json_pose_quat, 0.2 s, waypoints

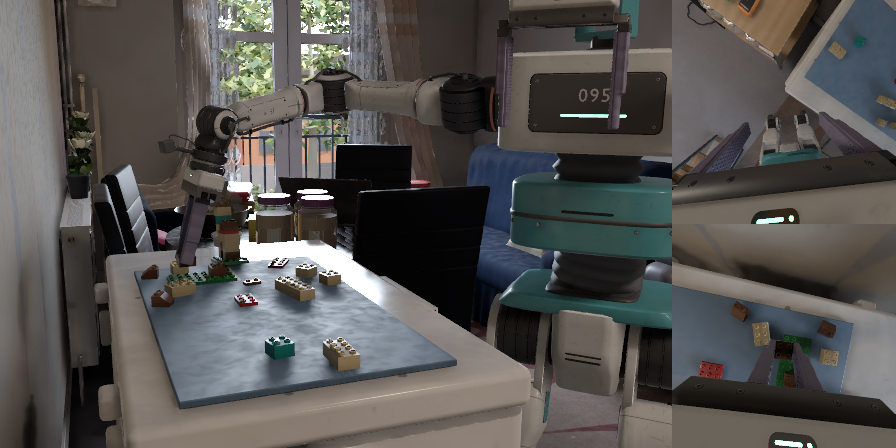R 333 -692 71, 22 -16 -96, -62 -79 -1, 31. L 372 -15 340, 0 0 -100, 0 -100 0, 128. Base. Camera 1314 152 371, -87 -46 -19, -47 88 0
{"right": {"position": [0.333, -0.692, 0.071], "rotation": [0.042, 0.936, -0.323, 0.132], "gripper": 0.031}, "left": {"position": [0.372, -0.015, 0.340], "rotation": [0.000, 1.000, 0.000, 0.000], "gripper": 0.128}, "base": [0.000, 0.000, 0.000]}

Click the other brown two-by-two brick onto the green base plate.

{"right": {"position": [0.316, -0.710, 0.056], "rotation": [0.046, 0.933, -0.332, 0.131], "gripper": 0.022}, "left": {"position": [0.373, -0.015, 0.339]}}
